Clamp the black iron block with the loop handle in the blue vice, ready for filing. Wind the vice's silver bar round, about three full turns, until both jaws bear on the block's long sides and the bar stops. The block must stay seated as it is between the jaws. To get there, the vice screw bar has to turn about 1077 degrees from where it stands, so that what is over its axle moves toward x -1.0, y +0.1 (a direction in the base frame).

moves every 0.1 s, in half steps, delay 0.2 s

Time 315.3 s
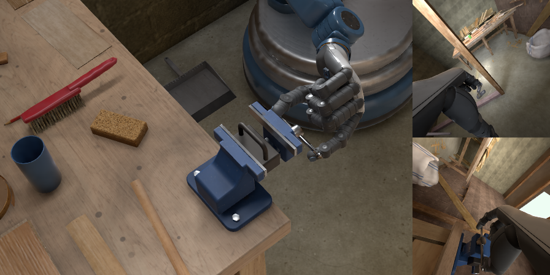C554 R513724406424499435563475427039t488528670i540614679m509562604r486558592l470556583e488680554 L624681503500600501436500577136t521516675i530352677m506351678r482350673l460353646e615683617

R477476488472500485500
hold
hold
R475476491474500485500
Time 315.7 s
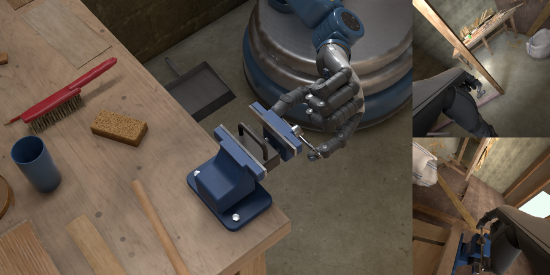C554 R513724406424499435563473427039t487528669i540614679m509562604r486558592l470556583e488680553 L624681503500600501436500577136t521516675i530352677m506351678r482350673l460353646e615683617

hold
hold
R475476491472500487500
R475476491472500485500
hold
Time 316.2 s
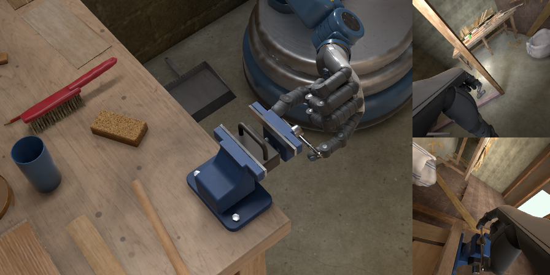C554 R513724406424499435563472427039t488528670i541614679m509562604r486558592l470556583e488680553 L624681503500600501436500577136t521516675i530352677m506351678r482350673l460353646e615683617

hold
hold
hold
R477476490472500485500
hold
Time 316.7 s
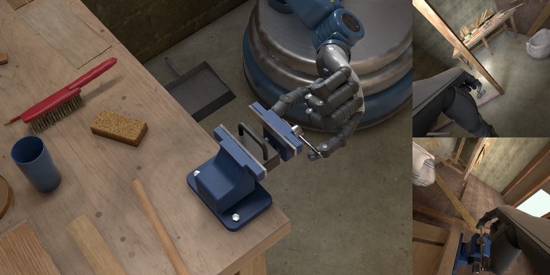C554 R513724406424499435563471428038t488528670i541614679m509562604r486558592l470556583e488680553 L624681503500600501436500577136t521516675i530352677m506351678r482350673l460353646e615683617

hold
hold
R477476490474500485500
hold
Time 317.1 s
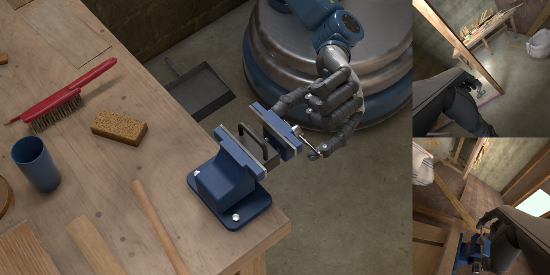C554 R513724406424498435562470428039t488528670i541614679m509562604r486558592l470556583e488680552 L624681503500600501436500577136t521516675i530352677m506351678r482350673l460353646e615683617

R477478490474498485500
hold
R477476490474500483500
hold
R479476490
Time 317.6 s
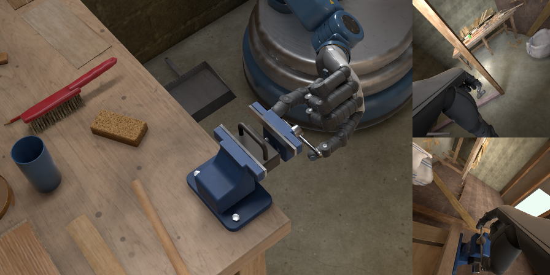C554 R513724406424498435562469428039t488528670i541614679m509562604r486558592l470556583e488680552 L624681503500600501436500577136t521516675i530352677m506351678r482350673l460353646e615683617

hold
R479478490472500485500
hold
hold
R479476490474498483500
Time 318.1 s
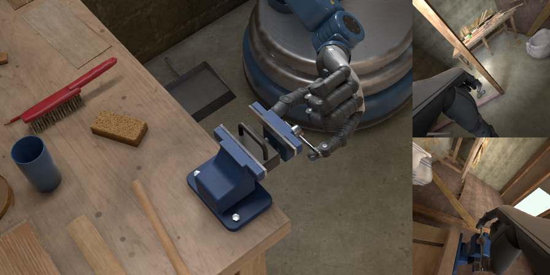C554 R513724406424498435562468428039t488528670i541614679m509562604r486558592l470556583e488680552 L624681503500600501436500577136t521516675i530352677m506351678r482350673l460353646e615683617

hold
R479476492474500483500
hold
hold
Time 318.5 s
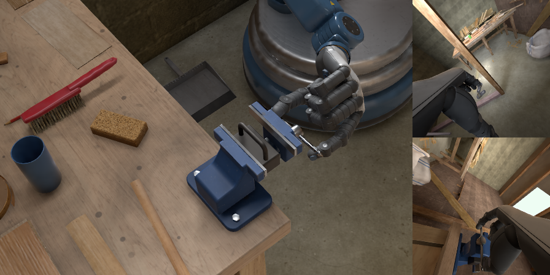C554 R513724406424498435562467429039t488528670i541614679m509562604r486558592l470556583e488680552 L624681503500600501436500577136t521516675i530352677m506351678r482350673l460353646e615683617

R481478492472500485500
hold
R481478492474498483500
hold
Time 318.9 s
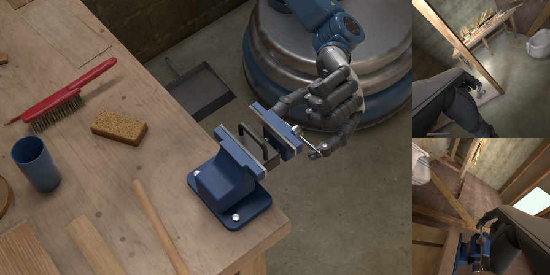C554 R513724406424497435562466429039t489528670i541614679m509562604r486558592l470556583e488680551 L624681503500600501436500577136t521516675i530352677m506351678r482350673l460353646e615683617

R479476492474500483500
R479478492472500483500
hold
hold
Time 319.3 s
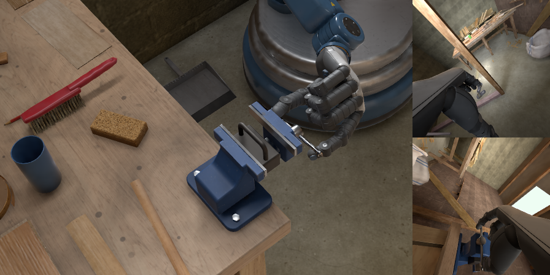C554 R513724406424498435561465429039t489528670i541614679m509562604r486558592l470556583e488680551 L624681503500600501436500577136t521516675i530352677m506351678r482350673l460353646e615683617

R479478492474500483500
hold
R481478492472498483500
hold
R479478492472500483500
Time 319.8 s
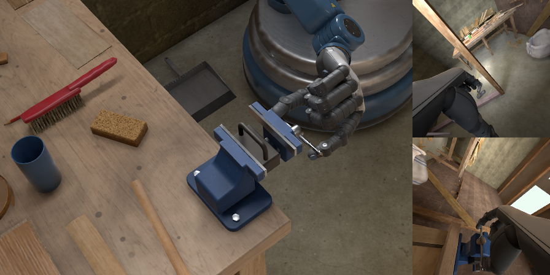C554 R513724406424497435561464430039t489528670i542614679m509562604r486558592l470556583e488680551 L624681503500600501436500577136t521516675i530352677m506351678r482350673l460353646e615683617

hold
hold
R479478492472500483500
hold
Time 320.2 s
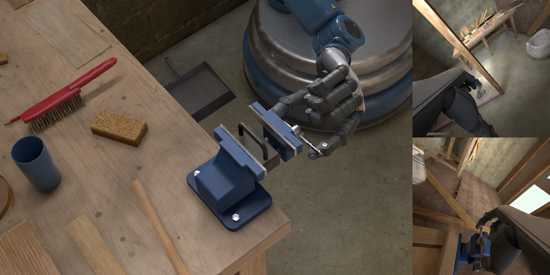C554 R513724405424497435561462430038t488528670i542614679m509562604r486558592l470556583e489680550 L624681503500600501436500577136t521516675i530352677m506351678r482350673l460353646e615683617

hold
hold
R479478492472498481500
hold
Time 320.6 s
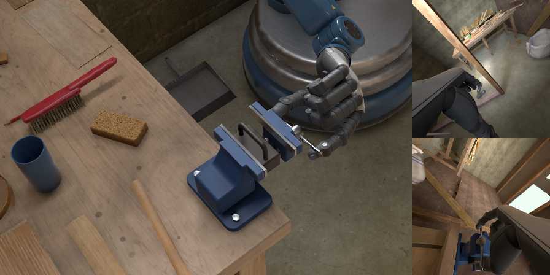C554 R513723406424497435561461431038t489528670i542614679m509562604r486558592l470556583e489680550 L624681503500600501436500577136t521516675i530352677m506351678r482350673l460353646e615683617

hold
R479478492474500483500
hold
R479478492472500483500
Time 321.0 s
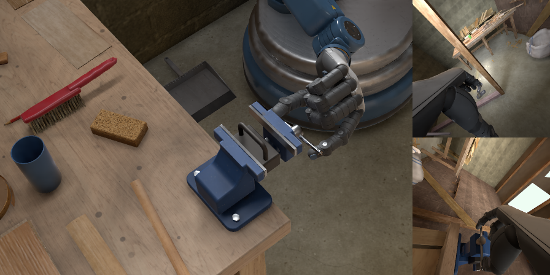C554 R513723405424497435560460431038t488528670i542614679m509562604r486558592l470556583e489680550 L624681503500600501436500577136t521516675i530352677m506351678r482350673l460353646e615683617

hold
hold
hold
R479478492472498481500
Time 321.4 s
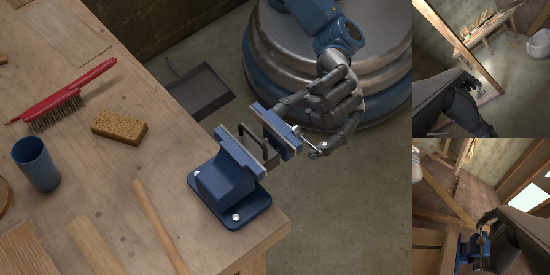C554 R513723405424497435560459431038t489528670i542614679m509562604r486558592l470556583e489680549 L624681503500600501436500577136t521516675i530352677m506351678r482350673l460353646e615683617

hold
hold
R479478492472500483500
hold
hold
